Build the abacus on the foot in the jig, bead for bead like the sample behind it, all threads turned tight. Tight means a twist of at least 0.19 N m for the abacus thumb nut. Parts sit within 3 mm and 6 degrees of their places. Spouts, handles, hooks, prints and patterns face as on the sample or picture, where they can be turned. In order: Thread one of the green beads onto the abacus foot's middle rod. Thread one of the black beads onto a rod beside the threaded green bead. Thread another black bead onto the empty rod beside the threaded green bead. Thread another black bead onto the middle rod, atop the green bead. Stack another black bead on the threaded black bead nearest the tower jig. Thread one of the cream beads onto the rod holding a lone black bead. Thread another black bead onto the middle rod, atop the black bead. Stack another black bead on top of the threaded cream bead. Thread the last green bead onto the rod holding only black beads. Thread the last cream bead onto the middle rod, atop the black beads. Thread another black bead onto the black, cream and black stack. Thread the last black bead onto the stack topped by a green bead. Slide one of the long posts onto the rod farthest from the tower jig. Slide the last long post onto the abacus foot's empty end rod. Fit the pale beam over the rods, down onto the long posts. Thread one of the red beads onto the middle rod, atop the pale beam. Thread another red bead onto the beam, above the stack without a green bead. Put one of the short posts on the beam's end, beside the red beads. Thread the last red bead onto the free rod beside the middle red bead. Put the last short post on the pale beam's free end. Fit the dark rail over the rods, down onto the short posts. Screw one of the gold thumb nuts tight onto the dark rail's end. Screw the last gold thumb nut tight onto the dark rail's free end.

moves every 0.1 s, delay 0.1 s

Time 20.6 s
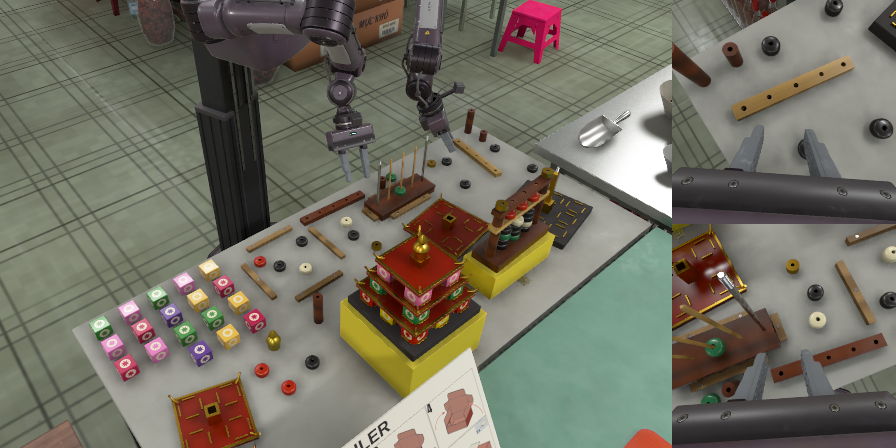C543 R511729539517587453406501466038e495616523 L581739591550587498497500400045e562630649

R459508461500518501500e482504472 L495499481500511500500e500507498
R461509460500519500500 L497499488500507500500e500506500
R463509459500519500500e471507465 L498498494499504500500e500504501
R465509459500518500500e467508466
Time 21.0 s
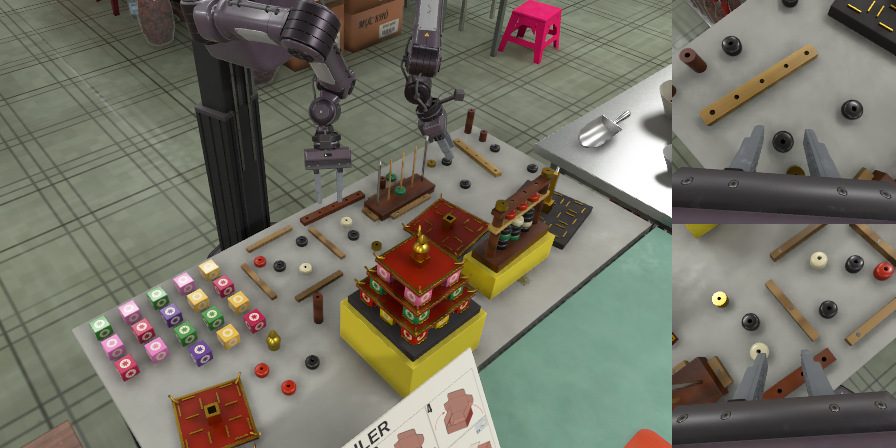C543 R494733522503587450400500494038e486617511 L580738584549587491482500402045e562632647

R468510461500516500500e466507469 L499500501500500500500
R473509464500513500500e462511470
R480508473499508500500e468511477
R486506482e478510486
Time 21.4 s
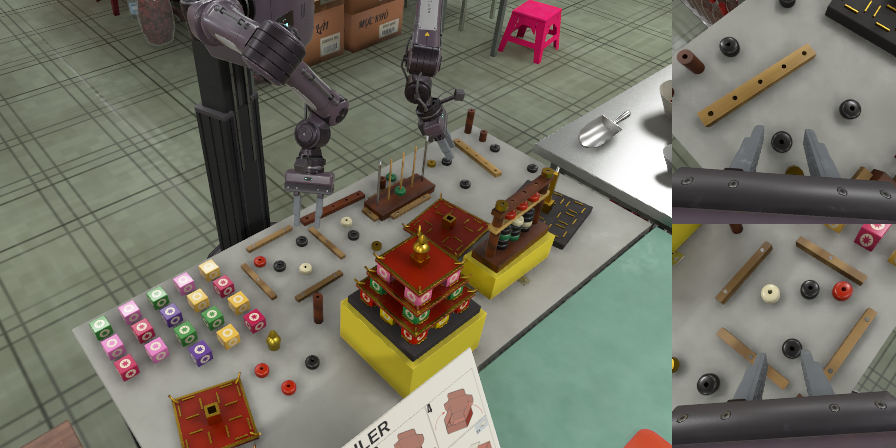C543 R482737507493587451401500515038e471621496 L580738584549587491482500402045e562632648

R494502492500501500500e488504493 L499499501
Re495503497
hold
hold
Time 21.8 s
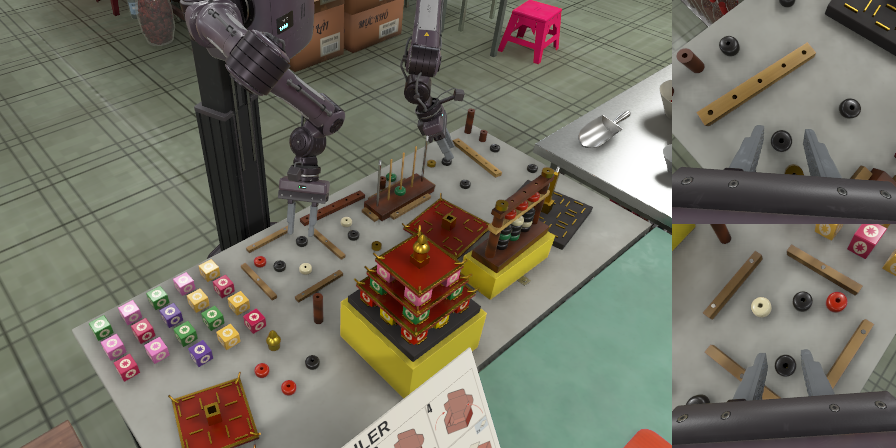C543 R479739502491587451402500518038e464623492 L579739584549587491482500402045e562632648

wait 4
R500499501
hold
hold
hold
L499507501
L498515502
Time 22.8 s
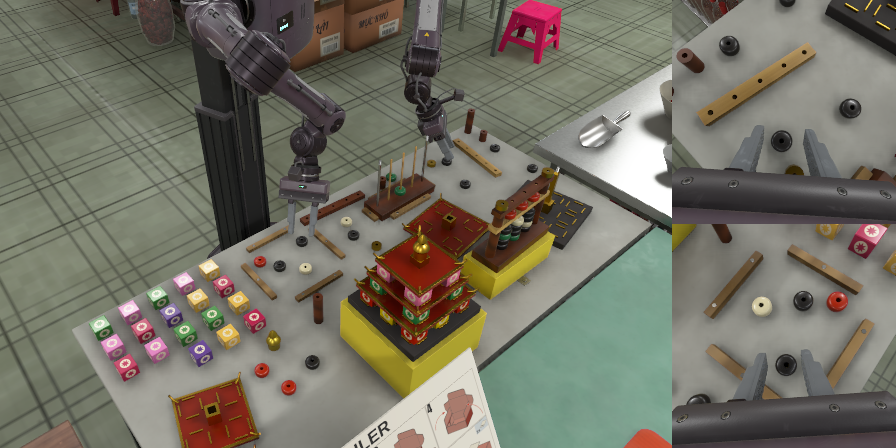C543 R479739502491587451402500518038e464623492 L579739584549587491482500402045e562632648

L498518502
L499514501
L499508501
hold
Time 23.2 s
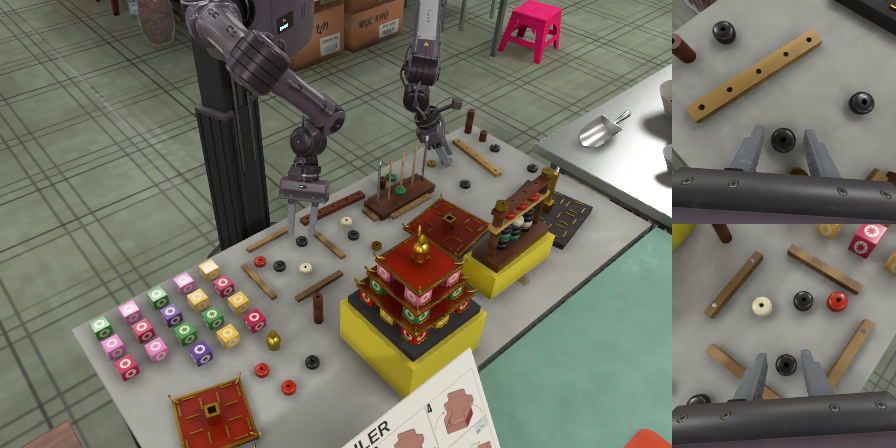C543 R479739502491587451402500518038e464623492 L579746584549587491482500402045e561636646

hold
hold
L500499500500500500460
L500499500500500500460
L499499501500500500460
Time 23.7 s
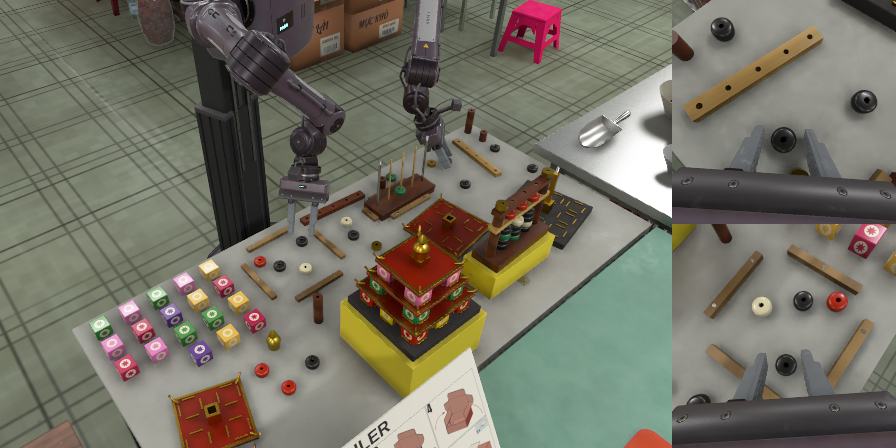C543 R479739502491587451402500518038e464623492 L579746584549587491482500402045e561637646

hold
L499499501500500500460
hold
hold
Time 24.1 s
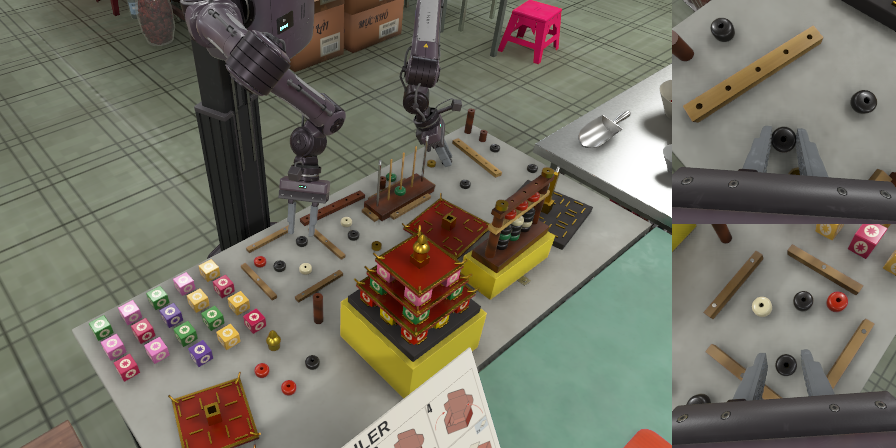C543 R479739502491587451402500518038e464623492 L579746584549587491482500402027e561636646

hold
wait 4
L498489500500501500500
L495478500500502500500
L487467498500507500500
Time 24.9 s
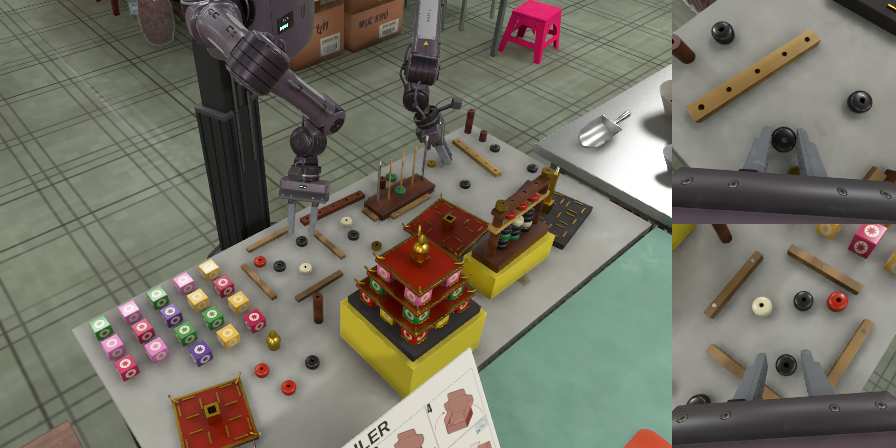C543 R479739502491587451402500518038e464623492 L579743584548587491481500402027e561636646

L477462495500512500500
L470461491500514499500e500477503
L466464488500515500500e499477498
L465466485500516500500
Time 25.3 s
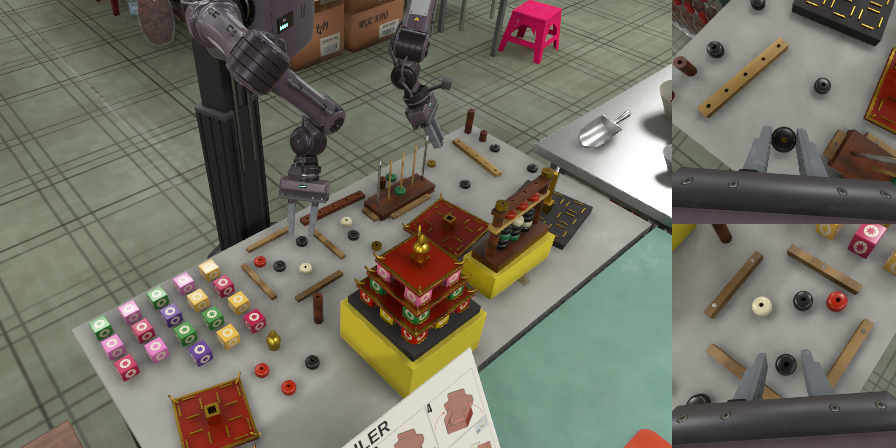C543 R479739502491587451402500518038e464623492 L570729581547587483466500406027e562626650

L464468482500516500500
L465469478500516500500
L467471475500516500500
L471473469500516500500
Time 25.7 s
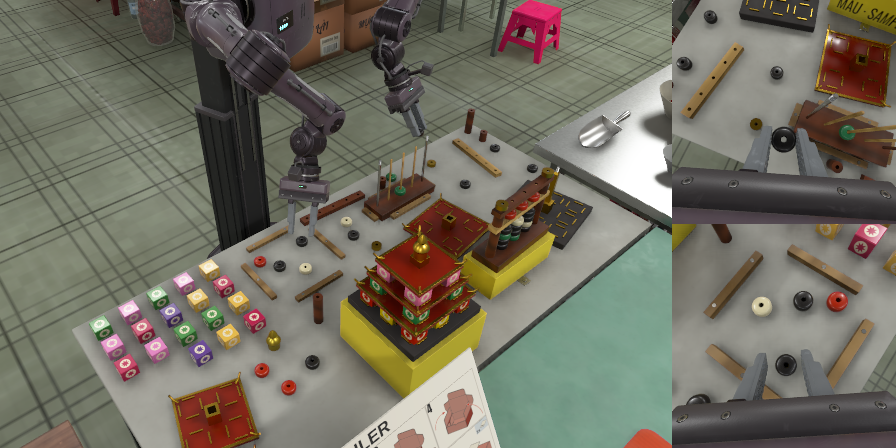C543 R479739502491587451402500518038e464623492 L553713572541587471442500419027e561618647

L479476464500516500500e494487482
L493485463500514501500e495492485
L506494466500511501500
L512500475499506500500
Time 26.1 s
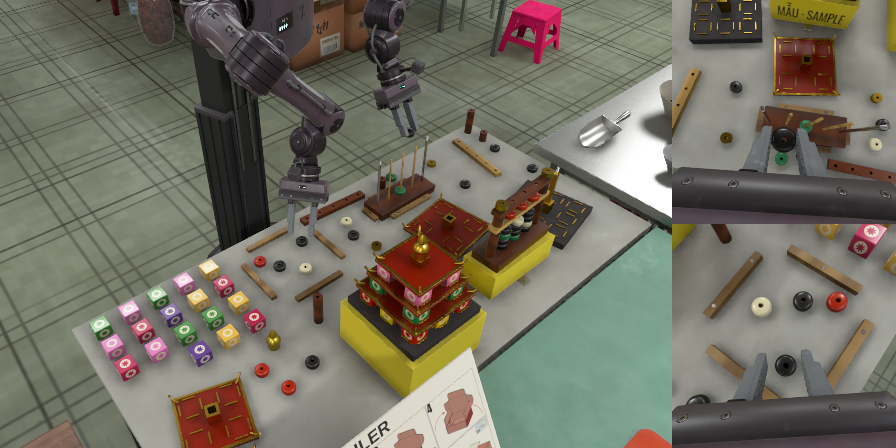C543 R479739502491587451402500518038e464623492 L547705556533587464426501433027e558613640

L511503486499503500500
L506502495
R499499502
hold
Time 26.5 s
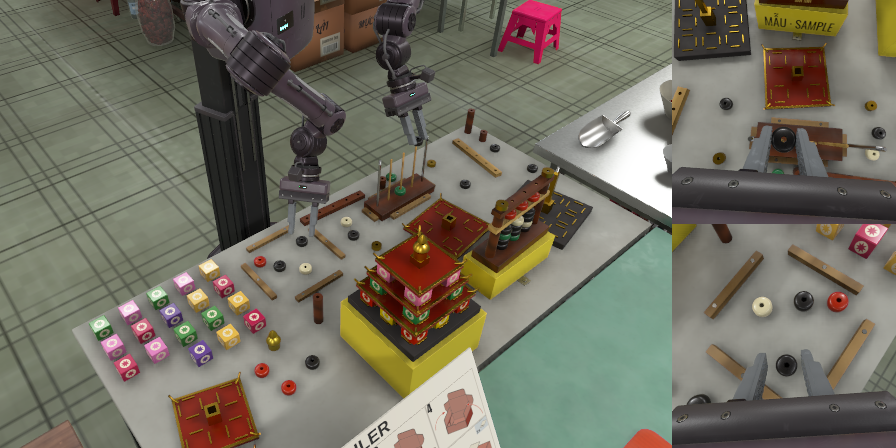C543 R479739502491587451402500518038e464623492 L550706550531587462423500437027e558614638

hold
hold
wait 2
L500500502
hold
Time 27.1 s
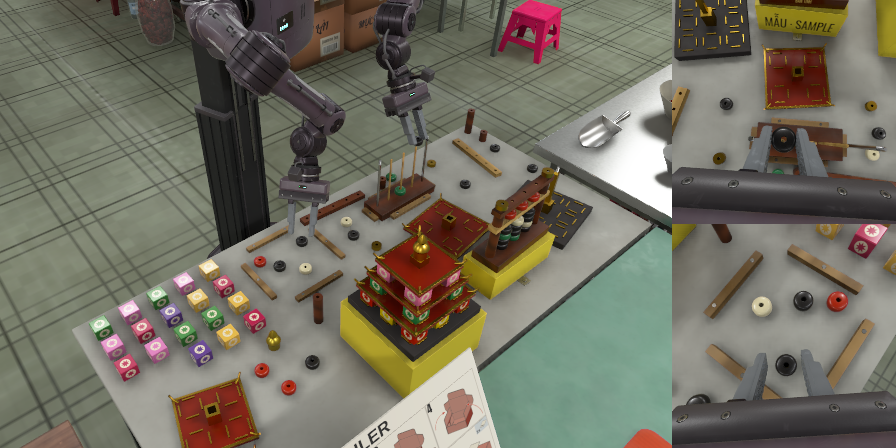C543 R479739502491587451402500518038e464623492 L551706550531587462423500437027e558614638

hold
hold
R499503501500500500508 L499502502
R499507501e501511499 L498506502
R499508502e499513498 L498507502
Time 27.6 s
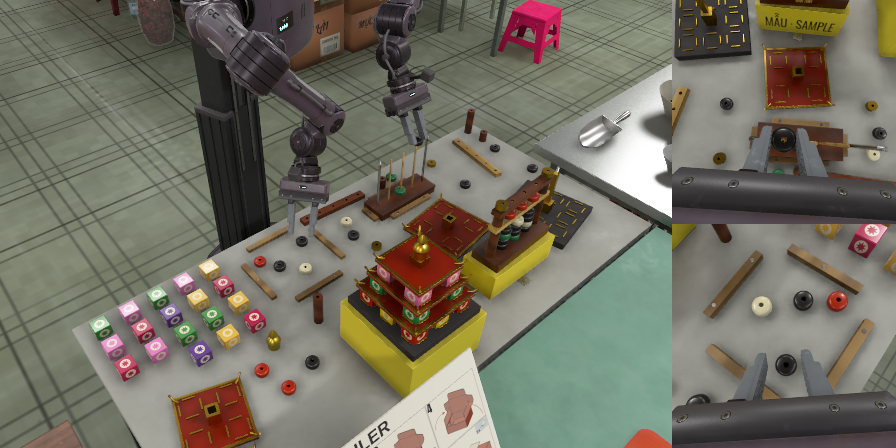C543 R479739502491587451402500518038e464624492 L551706550531587462423500437027e558615638

R500507501e498512497 L499507502
R500508501e500509499 L500508501
R499508501e502508500 L500511501
R500508502e501510501 L499519501e501511496
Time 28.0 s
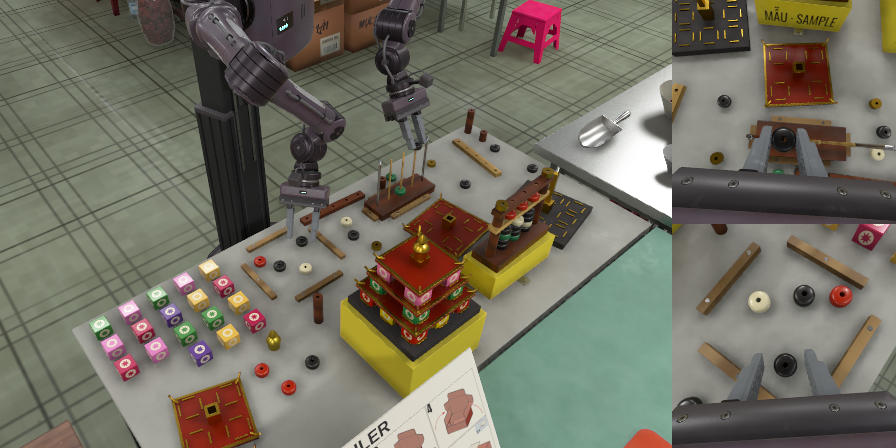C543 R479743502491587451402500518046e463629491 L550710550531587462423500437027e558617637

R500507502e498510499 L499529502
Re499505499 L499536501
L499542502
L500539501e499523492
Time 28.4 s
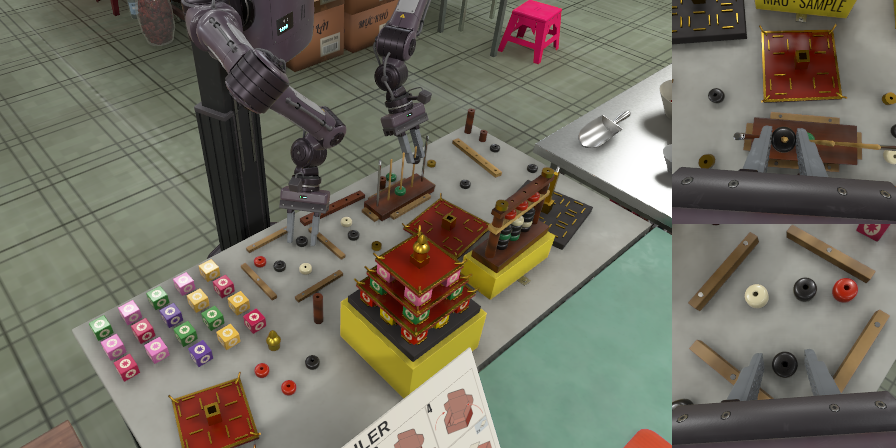C543 R479747502491587451402500518046e463632491 L550720550531587462423500437027e559624635

R499499501499500500500 L499536502e497519491
L499527502
L499518502
L499508501
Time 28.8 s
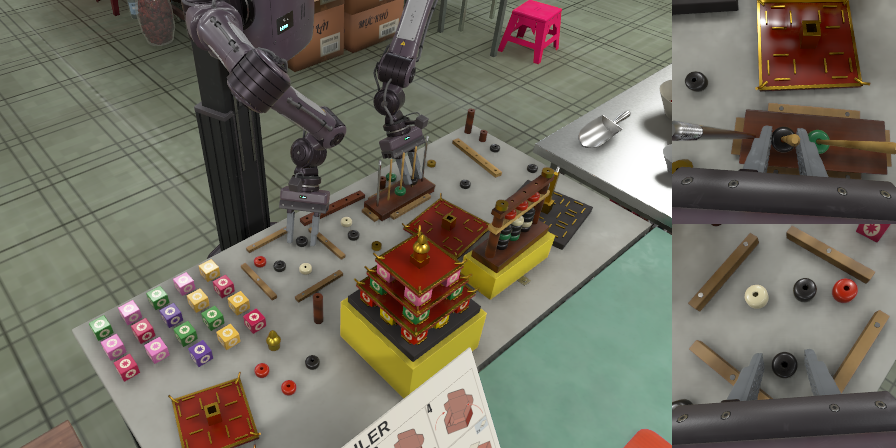C543 R479747502491586451402500518046e464632492 L550739551531587462423500437027e558633631

hold
hold
R500499501500500500460 L500499501500500500510
R500499501500500500460 L500499501500500500504
R500499501500500500460
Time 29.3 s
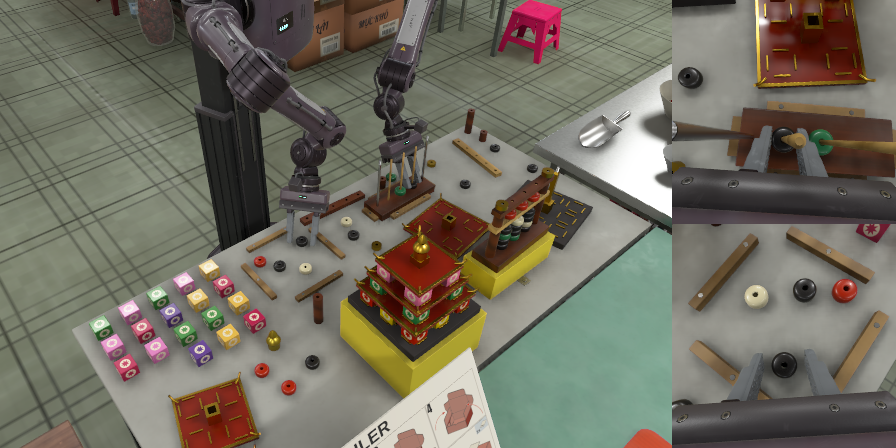C543 R479746502491587451402500518046e463632492 L550741550531587462423500437027e558634631

hold
R500499502500500500465
hold
hold
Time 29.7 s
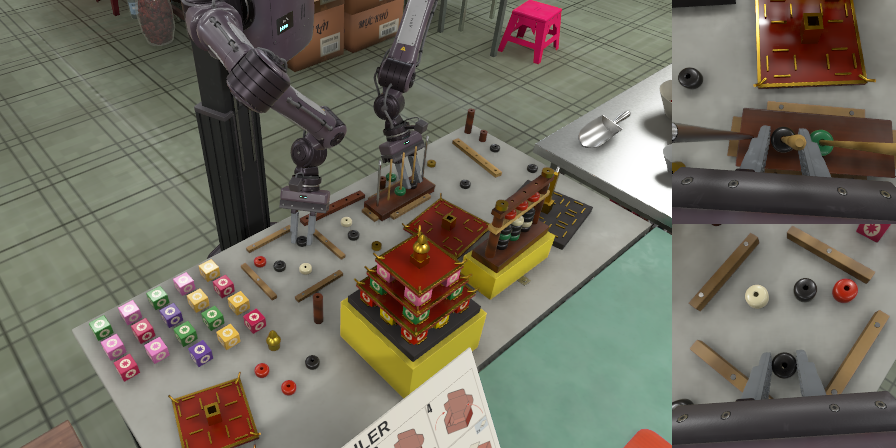C543 R479746502491587451402500518027e463632492 L550741550531587462423500437031e558634631

R499499501
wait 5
R502489501 L498490503
R506477502500498500500 L496480507
R515466504500494500500 L492474515
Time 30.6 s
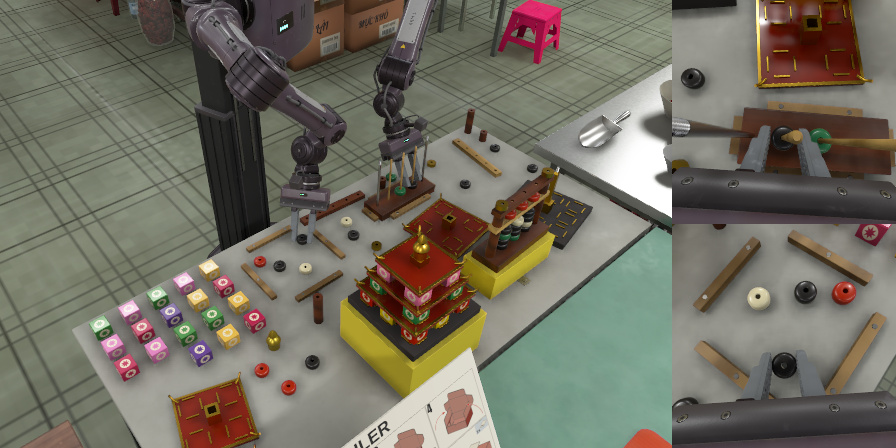C543 R480743502491587451402500518027e463631491 L550738551531587462423500437031e558633631

R523459506500490500500 L490474525
R529458508499487500500 L501479533
R533460510499486500500e509470509 L515487536
R536462511500485501500e511465513 L530496531
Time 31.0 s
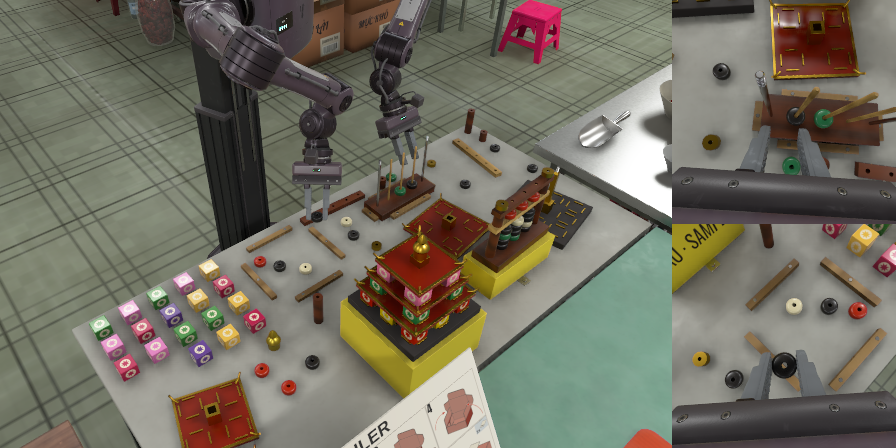C543 R490727504499587450400500501027e462621491 L549728562531587462423500437031e560626641

R538463512500485500500e507469512 L540502522e503500537
R537465513500485500500e507471514 L544507511e501509528
R538467514500484500500e509469517 L545510502
R539469517500484500500e509475516 L543512492
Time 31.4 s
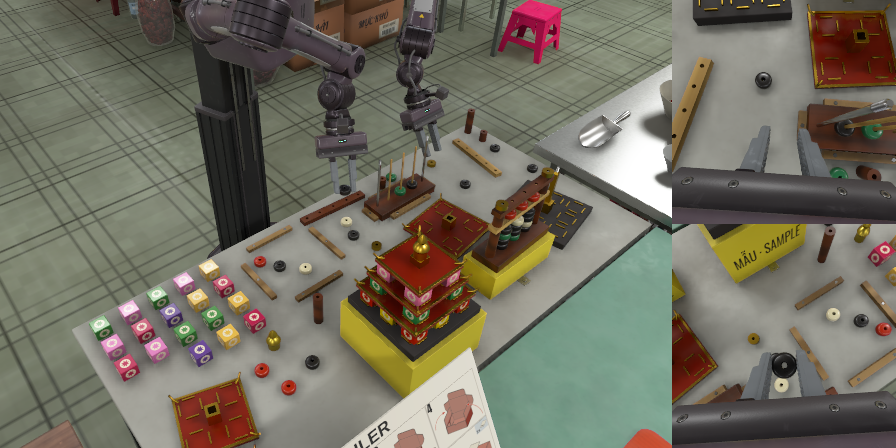C543 R507711510510587451402499478027e466606497 L567730570531587462423500437031e562626657

R539471519500485500500e509483514 L540514484
R540475522500485499500e511489514 L533514479
R540480526500485499500e514492515 L525512478
R536488532500485500500e519496518 L516509481
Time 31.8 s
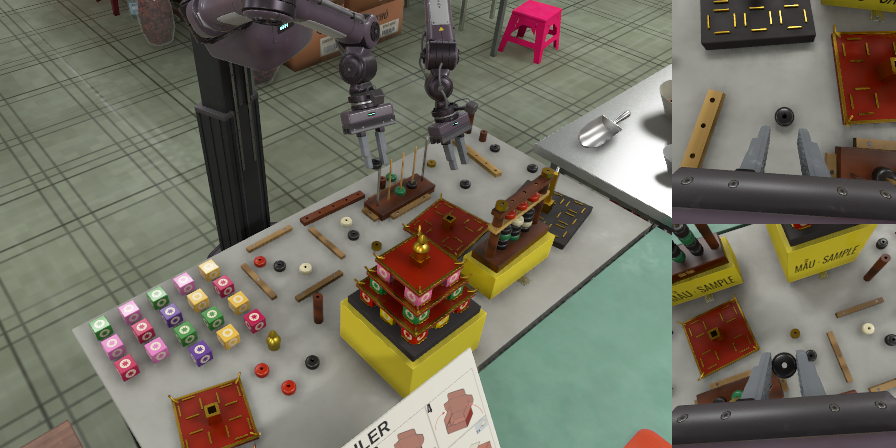C543 R525699519522587455410500456027e470597504 L583736563531587462423500437031e562630652

R530498536500486500500e522501519 L509505486
R517511534500488499500 L504502494
R505520529500491499500
R495521520501495500500 L499499500
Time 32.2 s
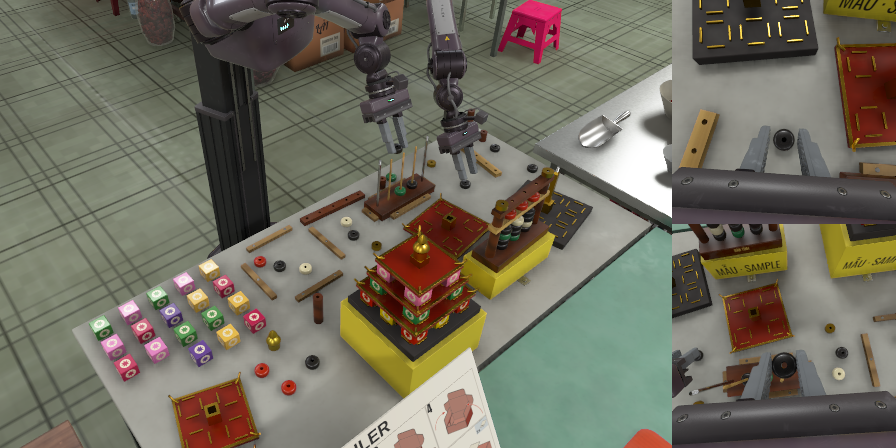C543 R536699531529587459420499441027e479597512 L588739558531587462423500437031e561633645

R492516511501498500500
R494508504
hold
hold
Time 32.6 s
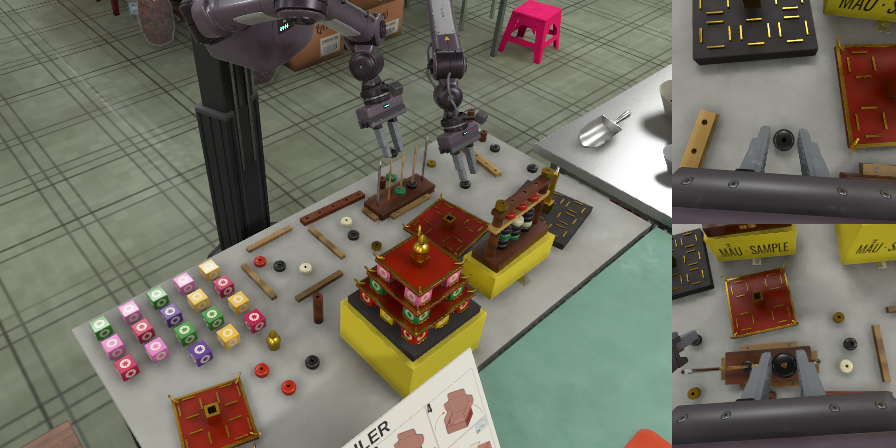C543 R534706537531587462423500437027e483601514 L588739557531587462423500437031e561633645

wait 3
L498499500
R498500499
hold
hold
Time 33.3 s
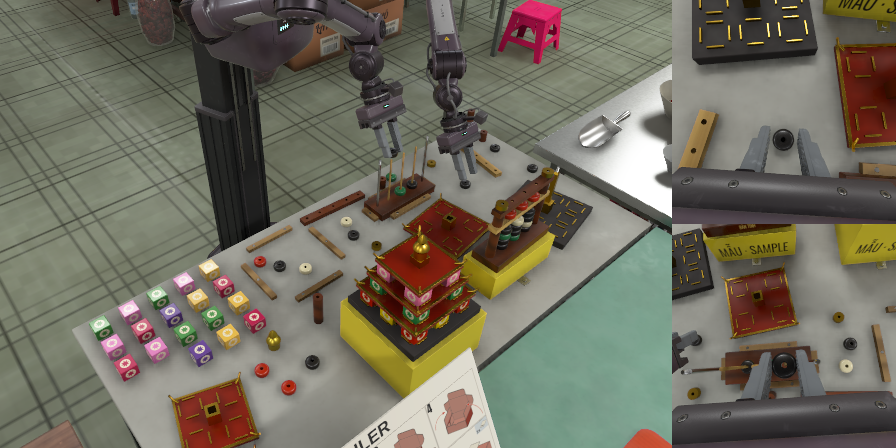C543 R534706537531587462422500437027e483601514 L587739557531587462423500437031e561633645

hold
R499502501 L499500500500500500515
R500505501 L499502500
R500507500 L499504500
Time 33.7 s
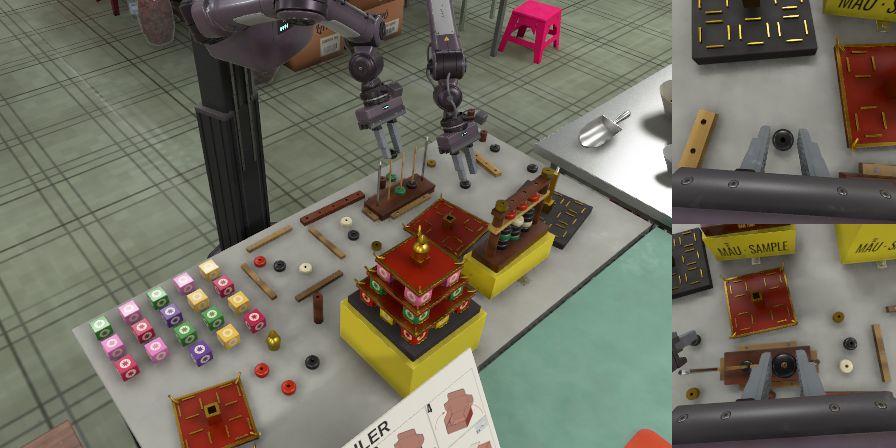C543 R534707537531587462422500437027e483602514 L587739557531587462423500437031e561633645

R499507500 L499506501
R498508500 L499508501
R498511500 L499510500
R499520500 L499511500
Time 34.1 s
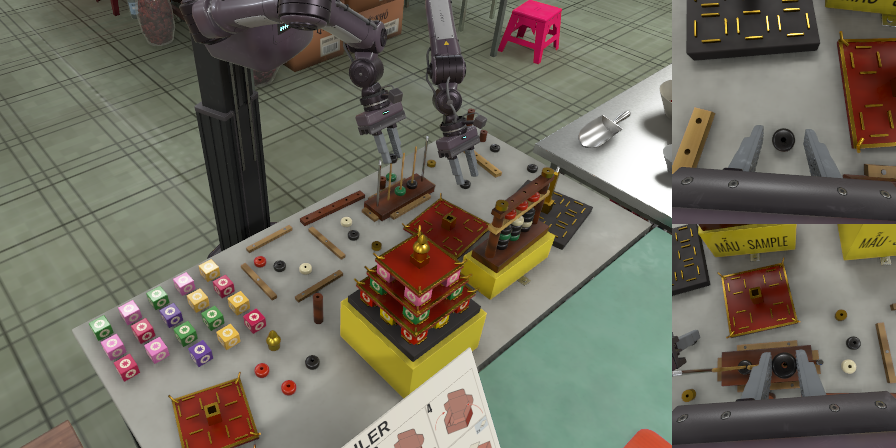C543 R534711537531587462422500437027e484604514 L587743557531587462423500437046e561635644

R499529500e512518506 L499510500
R499536500e512525504 L498506500
R499540501e508538496 L499502501
R498540501e506543495
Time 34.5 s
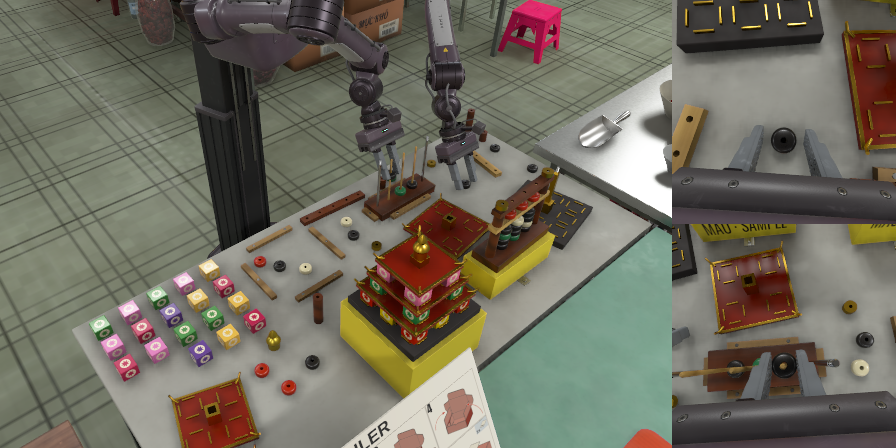C543 R534725537531587461422500437027e489612516 L587746557531587462423500437046e561638643

R498537500e502539495 L499499500
R499527500500499499500e501530495
R499518500e497522495
R499508500e497512497
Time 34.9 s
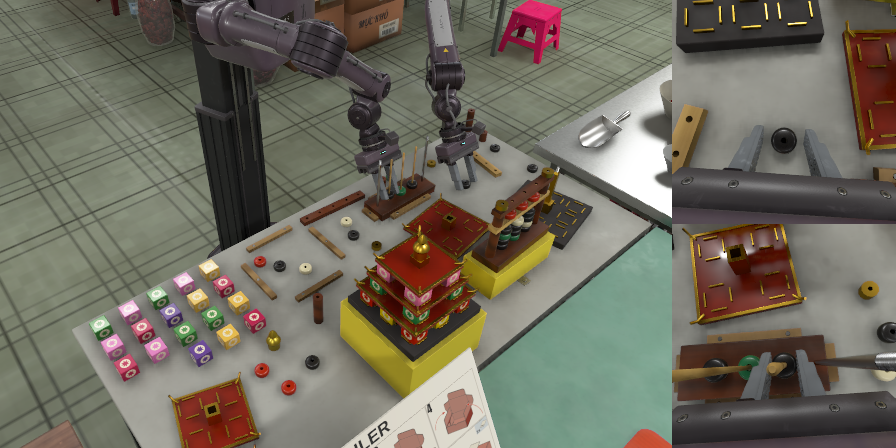C543 R534740537532587462423500436027e490628514 L587747557531587462423500437046e561638643

Re499504498
hold
hold
hold
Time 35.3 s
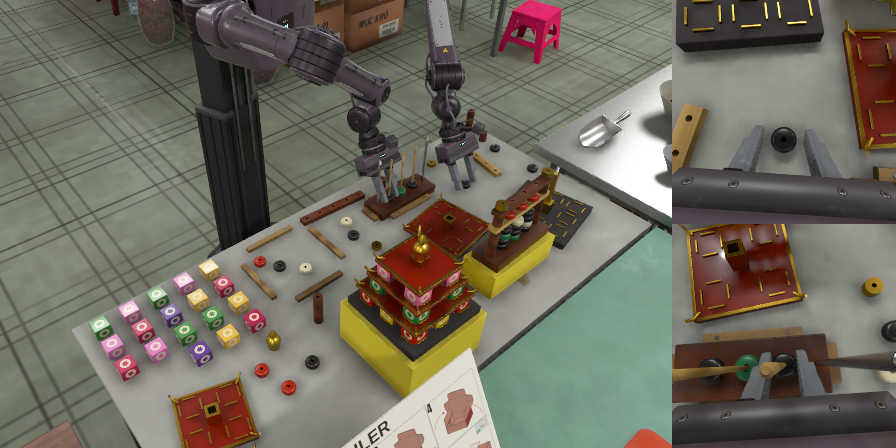C543 R534741537532587462423500436027e489631513 L587746557531587462423500437046e561638643

hold
R498499500500500500510 L499499500499500499460
R498499501500500500504 L499499500499500499460
L499499501500500500460
R499500501
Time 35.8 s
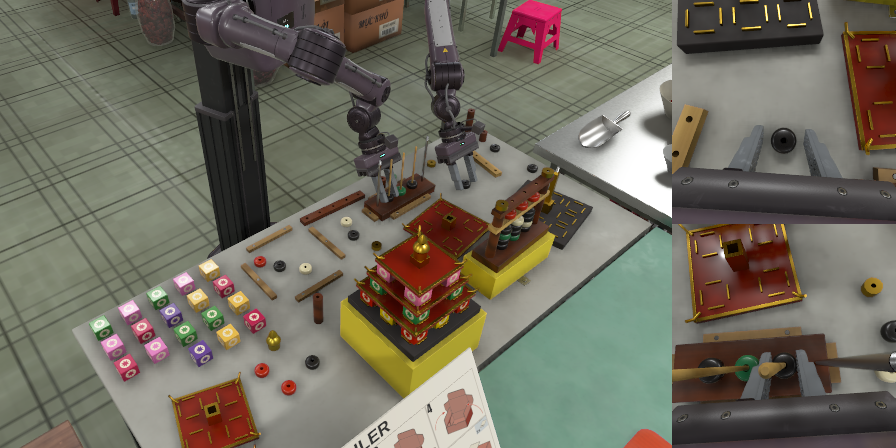C543 R534741537532587462423500436029e489631513 L587746557532586461423500437046e561638643

R499500500 L499499500500500500461
hold
hold
hold
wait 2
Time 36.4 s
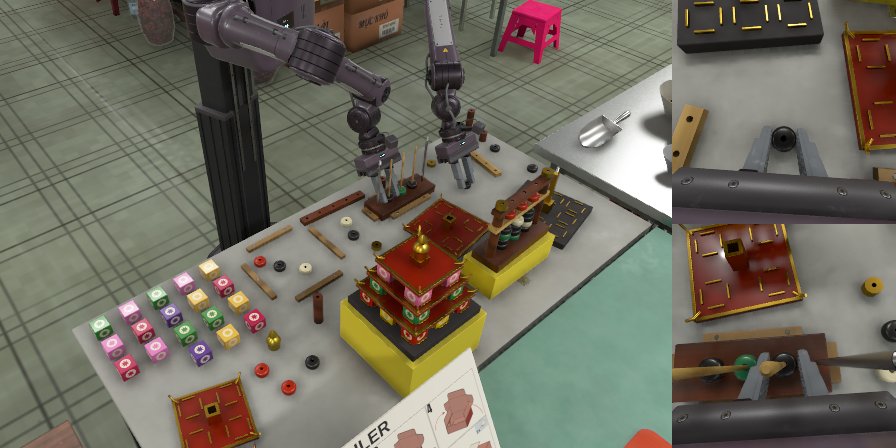C543 R534741537532587462423500436031e489631513 L587746557532587461423500437027e561638643

R497489502 L499488500
R494478506 L499474500
R486471513 L498460499
R477470516 L495453498
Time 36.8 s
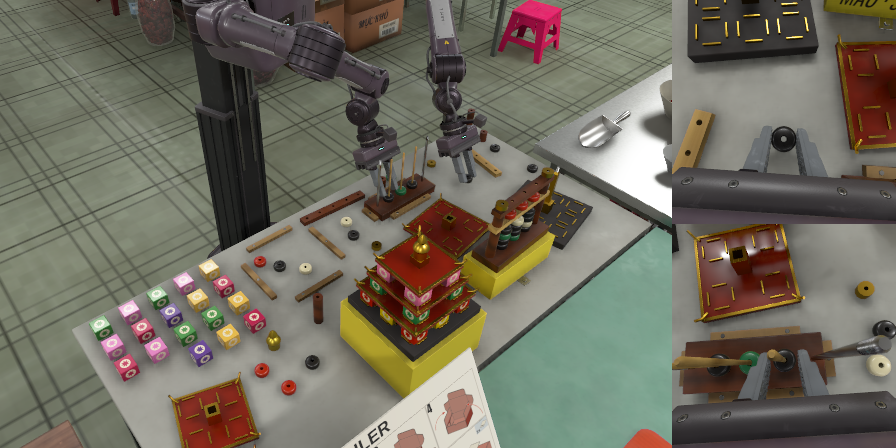C543 R533735539532587462423500436031e489628512 L587739557532586461423500437027e561635645

R469475505 L490449494e500472502
R463484488e487482487 L484451490
R464496471e477484478 L477455485
R470506461e466496468 L470461484
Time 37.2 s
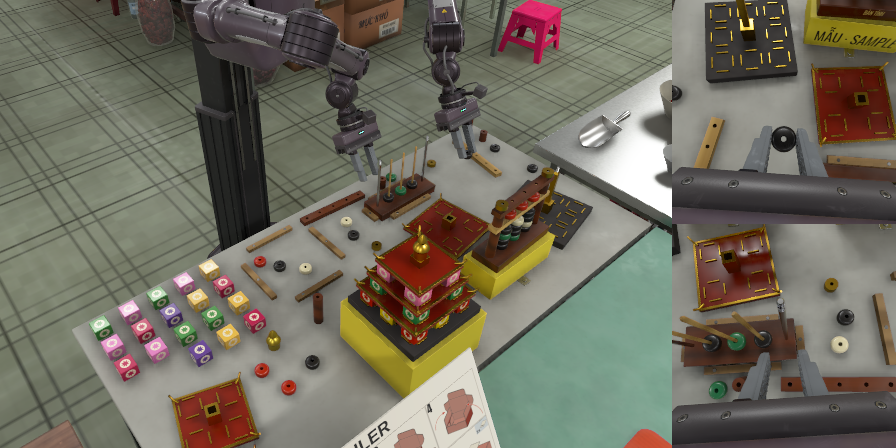C543 R519726538532587462423500436031e486621509 L582718554532586461423500437027e561623648

R479514456e454514459 L462466484
R487520456e445526458 L457473486
R494522458e444528467 L452483488
R498519463e452522478 L450492490
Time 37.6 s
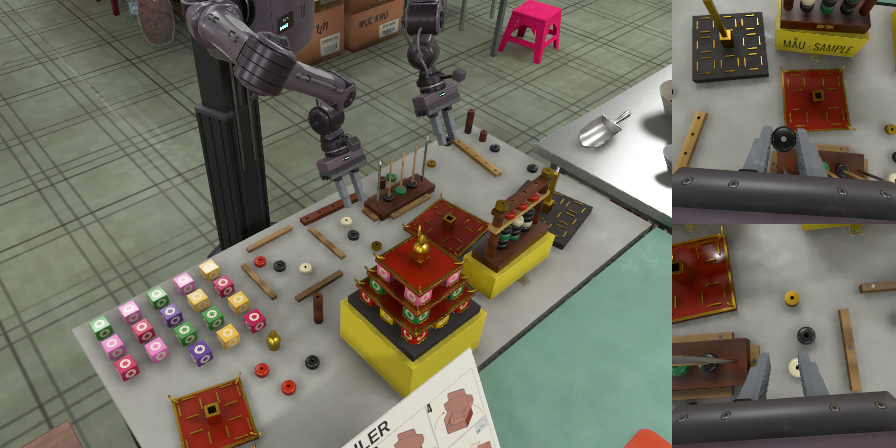C543 R511733519532587462423500436031e467625493 L566704547532586461423500437027e559615643

R499514472499500500500e466517487 L453499493
R500509482e477513492 L458504495
R500504492e488507496 L469507498
L479506499
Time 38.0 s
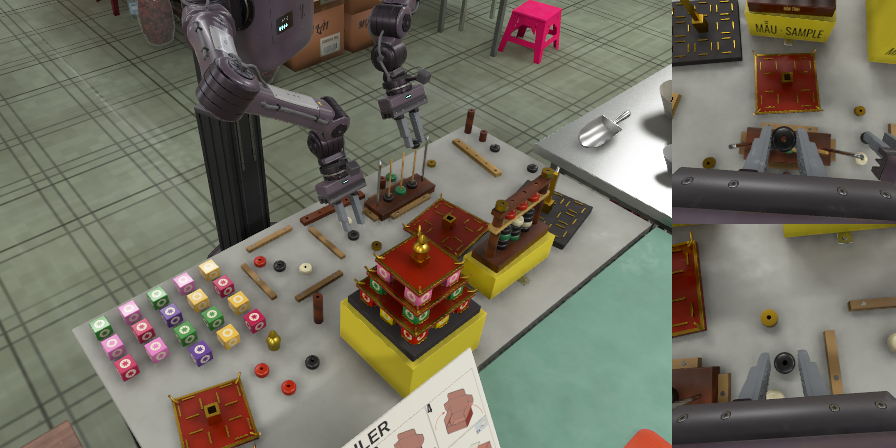C543 R511739508531587461423500437031e450633487 L546705544532586461423500437027e557614632

L490504500
L497501501
hold
hold
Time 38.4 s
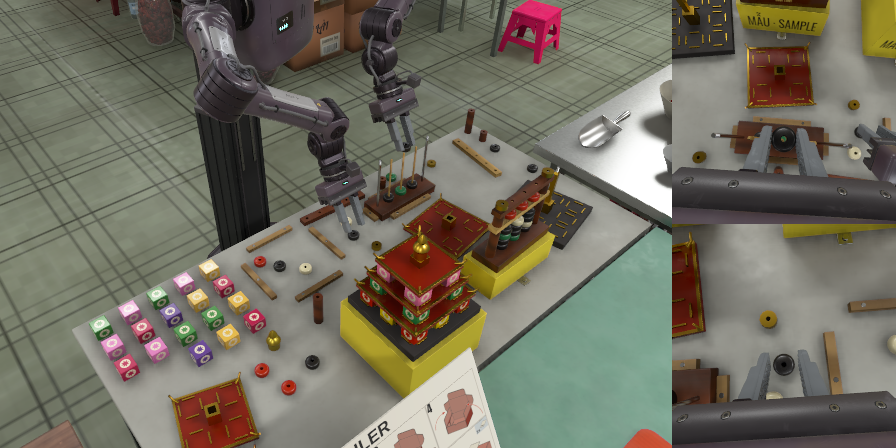C543 R511739508532587461423500436031e449633486 L542706543532587461423500437027e555616629

hold
R500499501
R501499502
L500499502
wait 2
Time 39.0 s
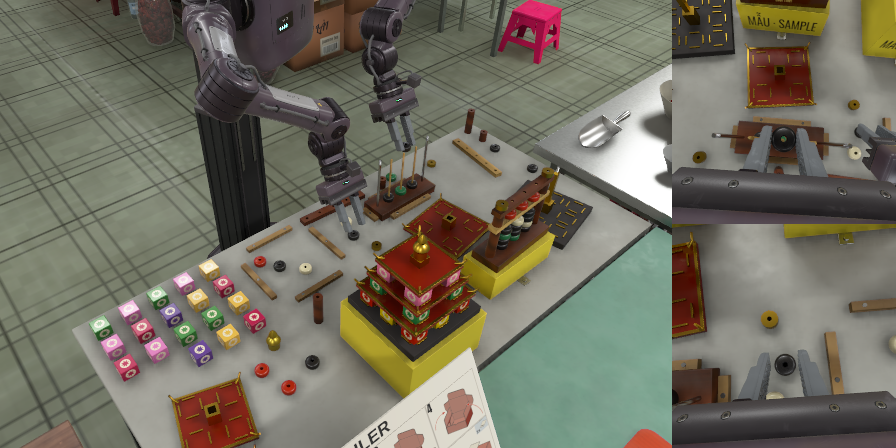C543 R511739508532587461423500436031e450633486 L542706544532587461423500437027e555616629

hold
R500501501500500500515 L499502502
R500502501e498506500 L499506502
R499504502e496510500 L499507502
R499506501e497510501 L499507502
